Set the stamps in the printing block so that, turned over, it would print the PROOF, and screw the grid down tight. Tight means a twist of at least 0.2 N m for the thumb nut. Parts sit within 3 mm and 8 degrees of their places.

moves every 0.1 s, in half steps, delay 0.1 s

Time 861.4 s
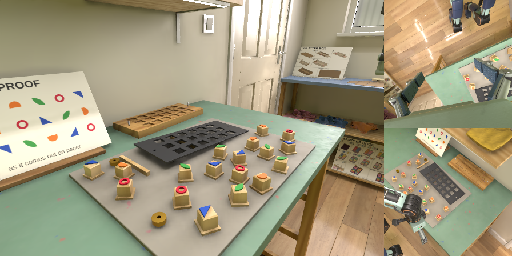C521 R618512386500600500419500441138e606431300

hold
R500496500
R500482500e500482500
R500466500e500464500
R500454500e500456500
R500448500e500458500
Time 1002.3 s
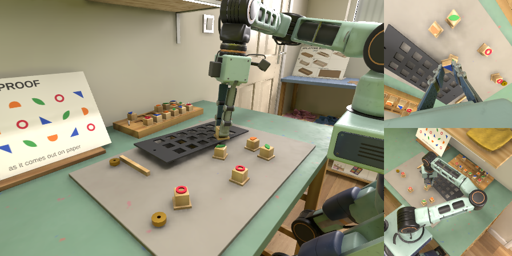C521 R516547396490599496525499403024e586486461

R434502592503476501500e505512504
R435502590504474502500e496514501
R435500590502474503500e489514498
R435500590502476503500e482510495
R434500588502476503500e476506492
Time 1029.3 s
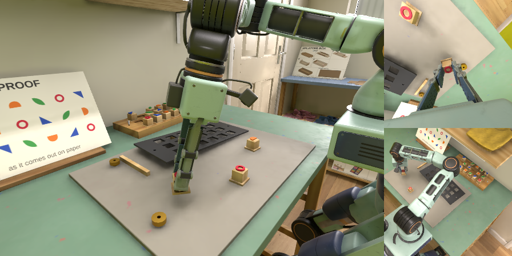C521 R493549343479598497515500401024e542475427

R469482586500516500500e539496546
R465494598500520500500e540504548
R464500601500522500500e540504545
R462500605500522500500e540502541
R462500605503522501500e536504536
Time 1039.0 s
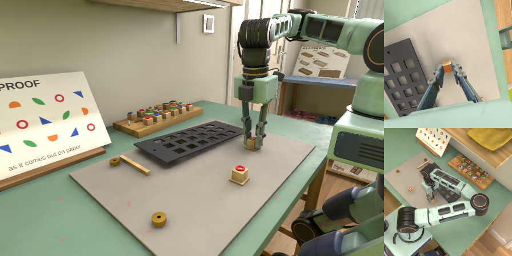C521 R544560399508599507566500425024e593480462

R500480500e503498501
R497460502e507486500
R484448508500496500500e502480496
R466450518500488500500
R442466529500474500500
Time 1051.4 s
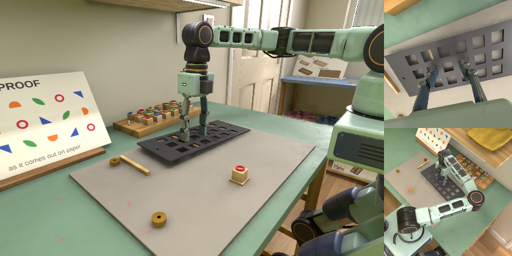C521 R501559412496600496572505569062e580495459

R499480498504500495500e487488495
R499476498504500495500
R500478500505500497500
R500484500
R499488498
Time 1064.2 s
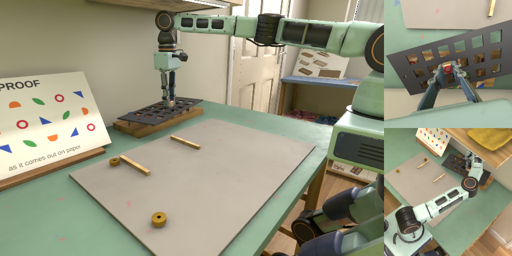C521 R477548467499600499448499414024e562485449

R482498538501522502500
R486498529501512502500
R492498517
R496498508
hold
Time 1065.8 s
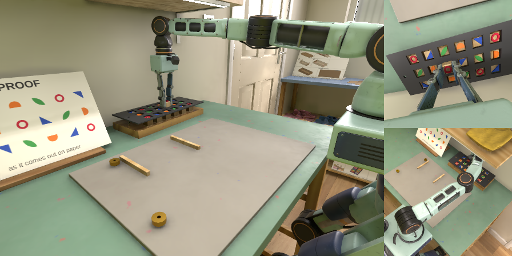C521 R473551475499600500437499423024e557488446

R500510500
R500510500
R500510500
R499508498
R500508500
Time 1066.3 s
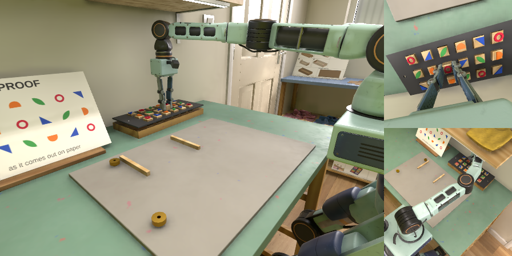C521 R473554475499600500437499423024e557489446

R500510500
R500510500
R502508499
R502506499
hold
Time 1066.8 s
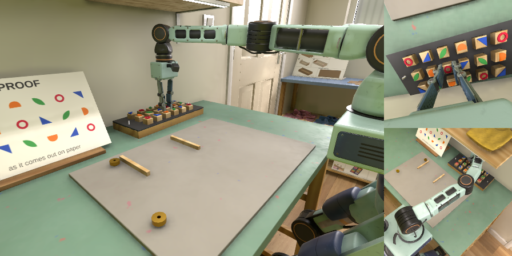C521 R473557475499600500437499423024e558491447

R500500500
hold
R500500500498500501510
R500502500500500500508
R500502500500500500500
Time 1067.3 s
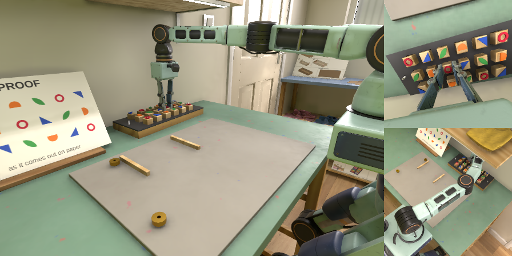C521 R473557475499600499437499423032e557491446

R500502500
hold
R500492500
R500476500
R500464500
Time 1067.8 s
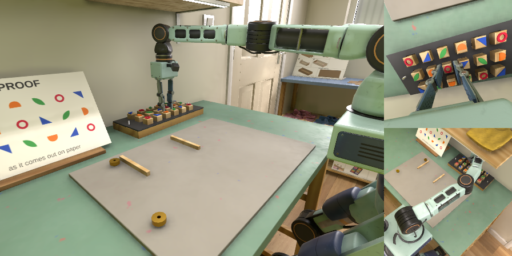C521 R473555475499600499437499423032e557490446

R500460500
R500470493
R500482483500498500508
R505492461500494500500
R506498431500488500500e526500521
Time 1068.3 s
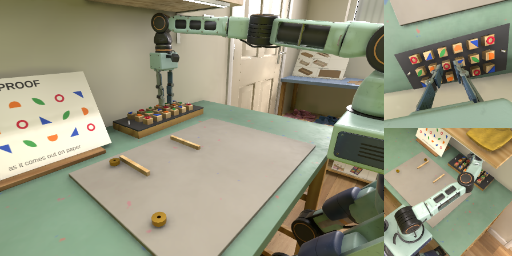C521 R474548470499600500438499421041e559485447

R507500411500482500500e525502519
R508500401499480498500e518500512
R509500395499478498500
R511502394497476499500
R511502394497476499500
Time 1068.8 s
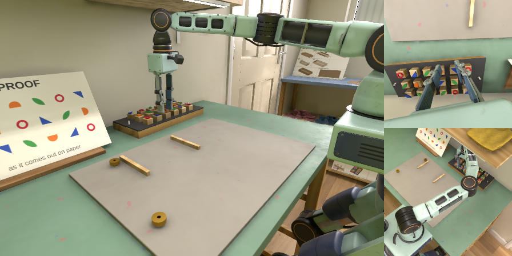C521 R476548443499600500455500411041e564484450

R508500393499478498500e490498492
R506500395499478498500e482500488
R508500393497476499500e482500488
R509498395497476499500e477500484
R509500392497478499500e472500480
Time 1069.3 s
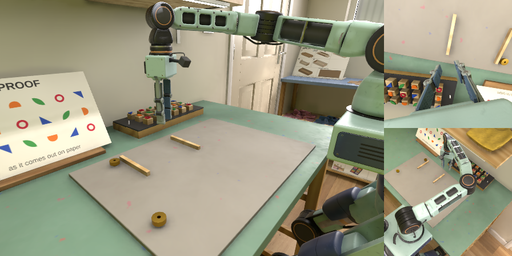C521 R478548414499600500475500403041e560483448

R508502393499478498500e469500475
R508500393499476498500e465496470
R509500395499476498500e463496467
R508500393498476501500e462500465
R507500396498478501500e459504460
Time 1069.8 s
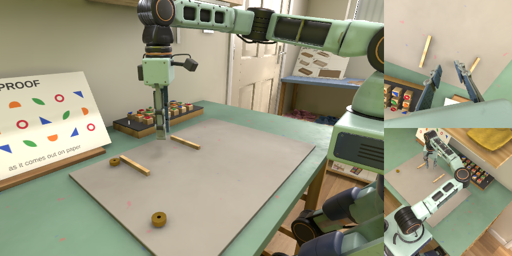C521 R480548385499600500497500400041e550482439

R509500392499478498500e457502454
R508500393499478498500e456500450
R509500395498476501500e456502445
R509500395498476501500e459500443
R509500395500478500500e460498438
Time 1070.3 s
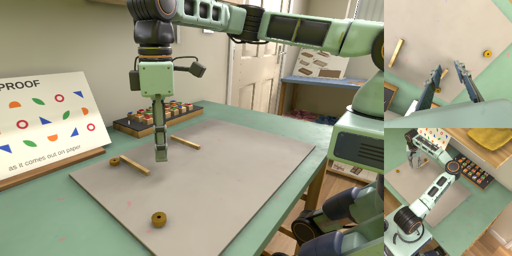C521 R483548356500600500519500402041e538482425

R509504395500478500500e460504433
R508510398498478501500e463506431
R506518409498482501500e469508436
R505528425498490501500e475518449
R504532452497496499500
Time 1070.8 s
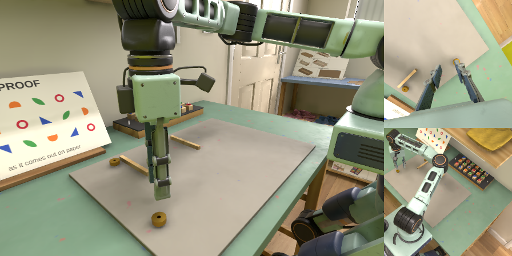C521 R484552330500600500535500406041e529484407

R502526474
R502516489
R501506497
hold
hold
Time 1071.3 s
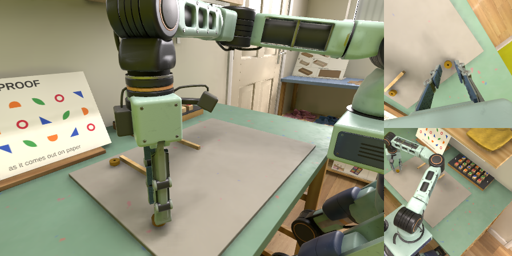C521 R485556327500600499536499407041e528486405

R500502500
R500510500
R497520499
R497524499
R500522500
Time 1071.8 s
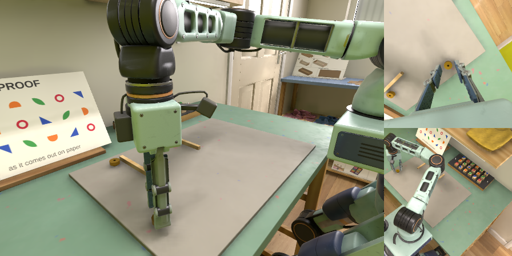C521 R484559327500600499536499407041e527488405

R501514502
hold
hold
R499500498500500500473
hold
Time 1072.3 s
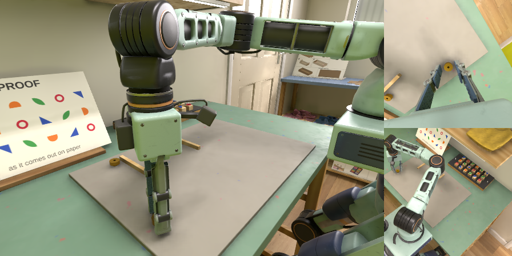C521 R484561327500600499536499407039e527489405

R500500500
hold
hold
hold
R500496500
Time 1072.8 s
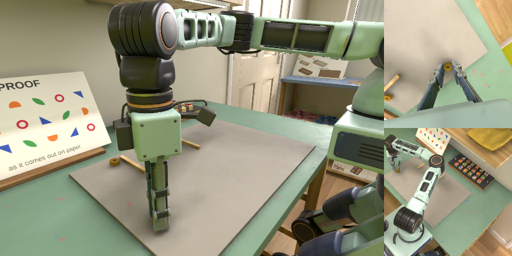C521 R484561327500600499536499407024e527489405

R500478500e501496502
R501460504
R502450521501498502500
R502450539500494500500
R504464567500486500500e523490552
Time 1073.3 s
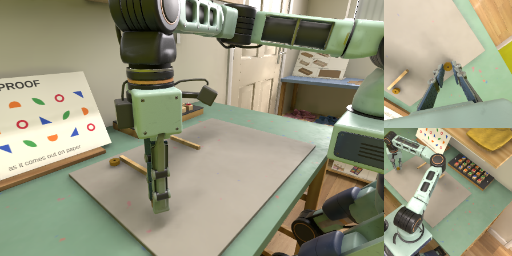C521 R485551331499600499537500407024e529483408

R505482590502478499500
R507494604501474497500
R507496604501472497500e544504576
R506500605502472499500e546510572
R507502606502472499500e547510567
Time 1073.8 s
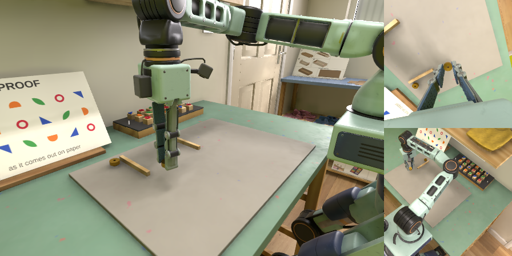C521 R486549359499600499559500419024e541484429

R507500604502472499500e554506565
R507500606500472500500e555504560
R507500606500474500500e553510554
R507500606503472501500e556508551
R507500606503472501500e555506545
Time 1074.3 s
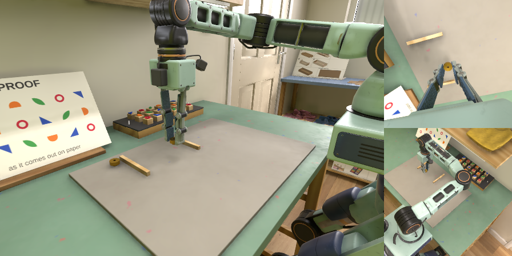C521 R488549388499600499578500437024e556487445

R506500605502472499500e549504537
R505500608502472499500e550504534
R506500605500472500500e547508531
R507500606501472502500e549510530
R507500606503472501500e546506525
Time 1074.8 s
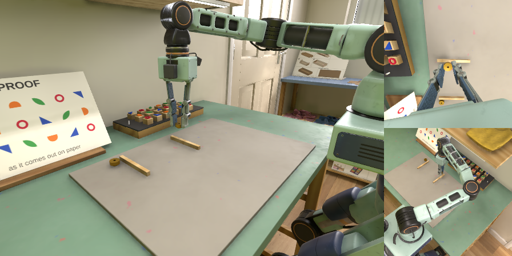C521 R490549417499600499592500460024e570489455

R506500605503472501500e537502519
R507500606502472499500e536504517
R507500606500472500500e531500513
R507500606501472502500e527500511
R507498606503472501500e520502508
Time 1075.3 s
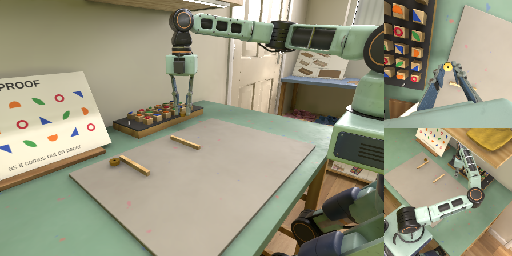C521 R492549446499600499599500486024e579490459

R506498605503472501500e513502505
R506500605503472501500e507498503
R507502606503470501500e506500501
R507500606501470502500e494502499
R505500608503472501500e484500494
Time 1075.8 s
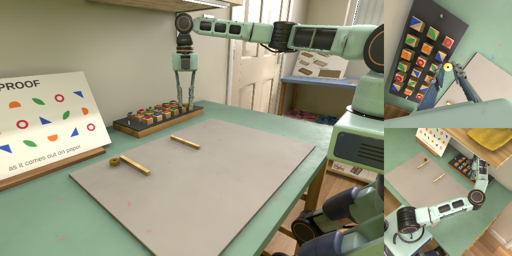C521 R494549475499600498599501513024e580491459

R506500605503474501500e476494490
R505498598503474501500e468494485
R504500584503482501500e466498482
R500502565504490502500
R499506542
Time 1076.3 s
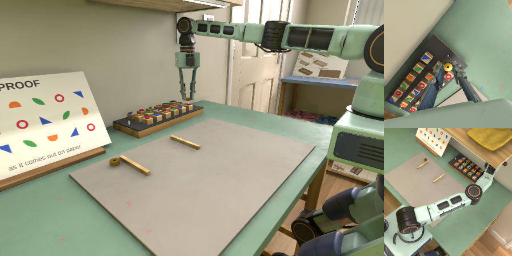C521 R496549500499600498595502532024e571490455

R499508520
R499508506502500499500
R498506501
hold
hold
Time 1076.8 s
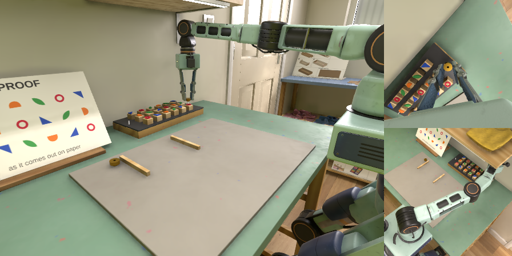C521 R496551502499600499595501532024e569490454

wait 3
R500502500
R499504498
R499506498
R500510500
R501512502
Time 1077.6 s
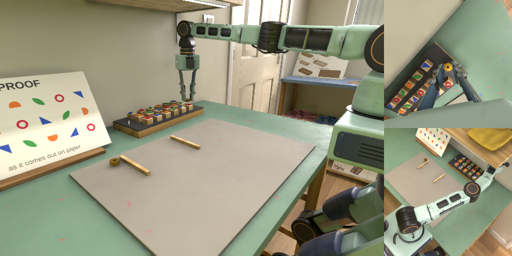C521 R495552502499600499595501532024e569491454

R500512500
R500510500
R500508500
R500506500
hold
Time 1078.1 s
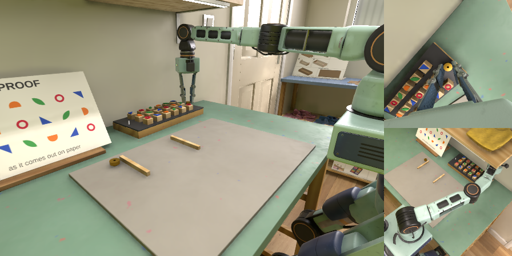C521 R496555502499600499595501532024e570492455

hold
R499502503500530500500
R499502503500562500500
R501502502500584500500e501506502
R501502502500598500500
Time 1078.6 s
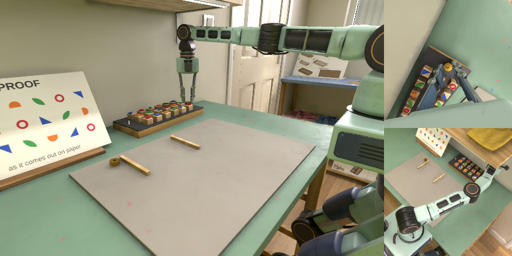C521 R495555502499600499600501494024e569492455

R501502502500606500500
R501502502500610500500e501502502
R501502502500608500500
R501502502500604500500
R501502502500606500500e498502501
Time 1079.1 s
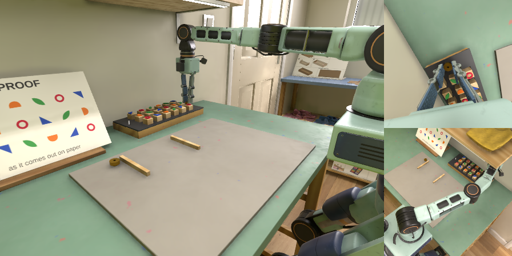C521 R495555502499600499548500412024e570492455

R501502502500608500500
R501502502500606500500
R501502502500604500500e503504501
R501502502500606500500
R501502502498608501500
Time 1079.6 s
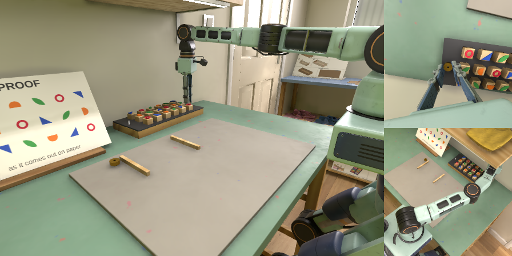C521 R495555502499600500452499412024e570492455

R500502500498606501500e501504502
R500502500500606500500
R500502500498606501500
R500502500498606501500e503504501
R500502500500604500500
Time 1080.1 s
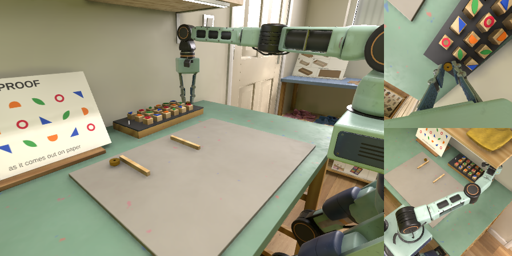C521 R496555502499600500400499495024e570493455

R500502500500604500500
R500502500498608501500e498500501
R500502500498606501500
R500502500500604500500e501506502
R500502500500602500500
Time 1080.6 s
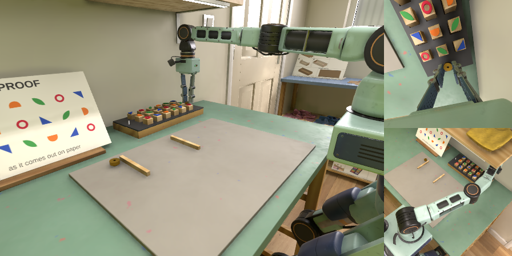C521 R496555502499600500441500581024e570493455

R500500500500576500500
R500500500500548500500
R500500500500522500500
hold
hold
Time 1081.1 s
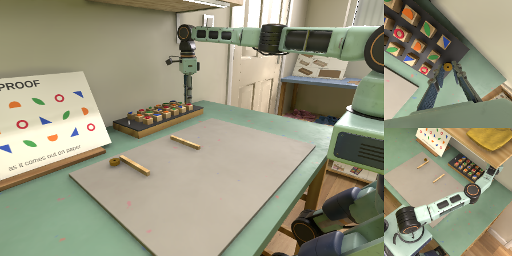C521 R496555502499600500478500598024e570492455

R498502501500500500510
R498502501500500500507
hold
hold
R500498500500496500500
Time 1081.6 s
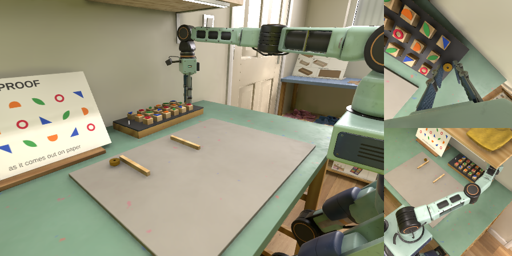C521 R495555502499600500478500598032e570492455

R500498500500470500500
R500500500500440500500e500504500
R500500500500416500500
R500502500500400500500
R500500500500394500500e502502499
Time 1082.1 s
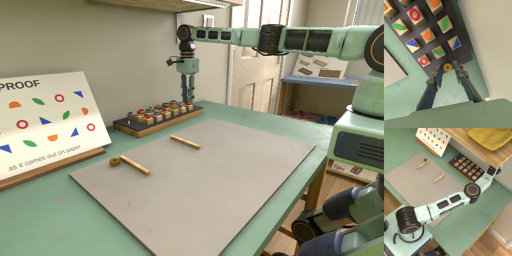C521 R495555502499600499427500568032e570492455

R500500500500394500500
R500502500500392500500
R500500500500394500500e502502499
R500498500500392500500
R500500500500392500500
